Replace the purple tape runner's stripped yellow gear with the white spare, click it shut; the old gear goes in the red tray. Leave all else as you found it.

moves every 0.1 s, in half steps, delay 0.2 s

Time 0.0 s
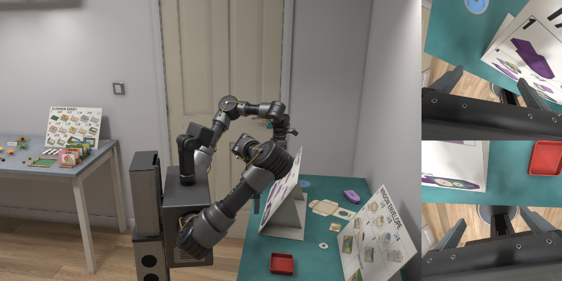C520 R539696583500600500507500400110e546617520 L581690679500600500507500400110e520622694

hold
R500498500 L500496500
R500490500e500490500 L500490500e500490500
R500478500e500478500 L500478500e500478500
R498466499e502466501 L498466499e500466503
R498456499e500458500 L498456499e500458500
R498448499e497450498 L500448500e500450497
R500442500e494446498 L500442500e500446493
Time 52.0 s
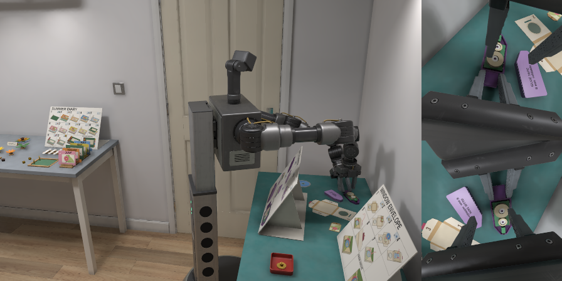C520 R663724665500600501597499523064e634630618 L670733674509571430401500487027e607662741

R451504502500480500500
R469502502500488500500
hold
R497500500
hold
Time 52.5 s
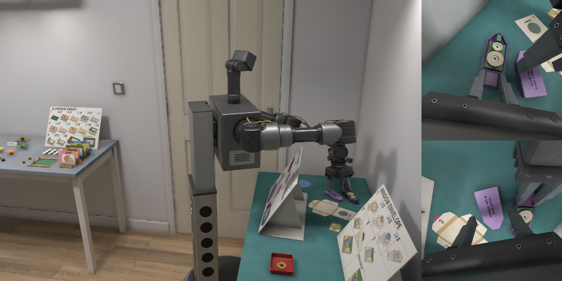C520 R651725665500600500592500539064e634629613 L670733674509571430401500487027e607662741

hold
R500516500
R500534500
R500546500
R500542500
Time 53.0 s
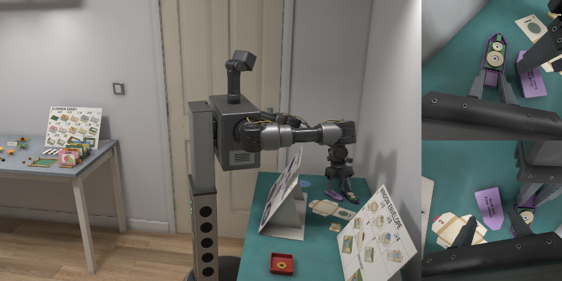C520 R651727665500600500592500539064e634629613 L670733674509571430401500487027e607662741

R500528500
R498514499
R500504500
hold
R500500500
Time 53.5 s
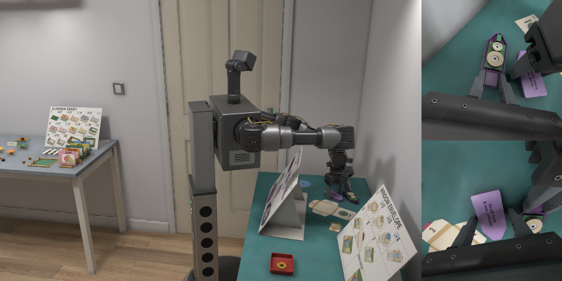C520 R651734665500600500592500539064e634635614 L670733674509571430401500487027e607662741

R500498500500500500460
R500498500500500500460
R500500500500500500460
R500500500500500500460
R500500500500500500460
R500500500500500500490
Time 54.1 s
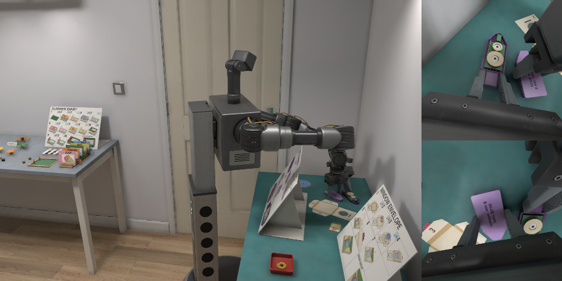C520 R651734665500600500592500539050e634635614 L670733674509571430401500487027e607662741

R500490500500500500490
R500472500500500500490
R501456498
R504450495
R508460488499508502500
R514478481500520500500
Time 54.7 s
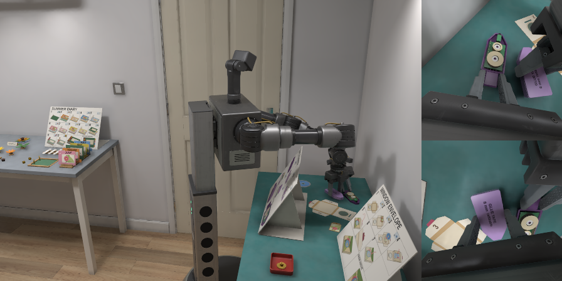C520 R651730665500600500592500539050e634632613 L670733674509571430401500487027e607662741

R518496473500528500500
R522506469500532500500e499500480
R522508472500530500500e500500484
R518506479500524500500e503504487
R512502486500514500500
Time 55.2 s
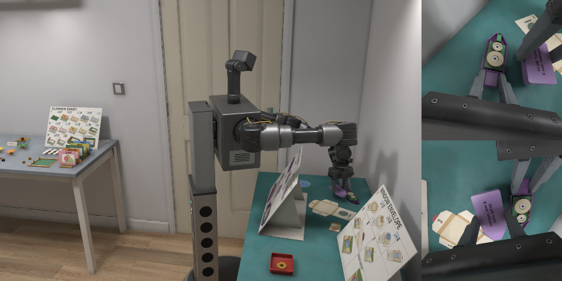C520 R655725660500600500597500524050e634630609 L670733674509571430401500487027e607662741

hold
hold
hold
R519502503
R541506504500502500500
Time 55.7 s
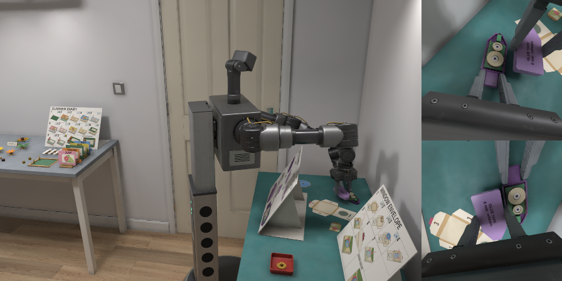C520 R657726657500600500599500513050e634630607 L670733674509571430401500487027e607662741

R563508507
R568510507
R554516508
R533522505
R513522501
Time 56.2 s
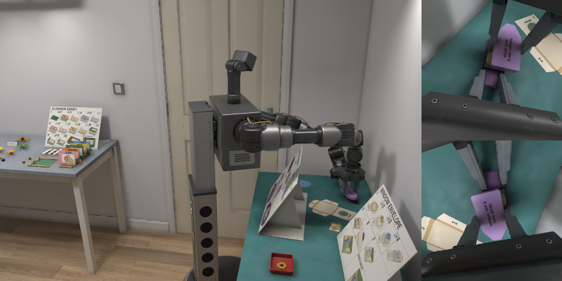C520 R669728659499600500599501512050e634632614 L670733674509571430401500487027e607662741

R504516498
R501516498
R500518500
R499522502
R499526502
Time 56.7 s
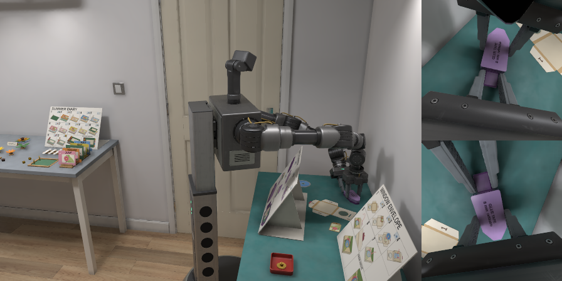C520 R672732659500600500599500512050e634636619 L670733674509571430401500487027e607662741

R500526500
hold
R500518500
R500512500
R500504500
R500498500
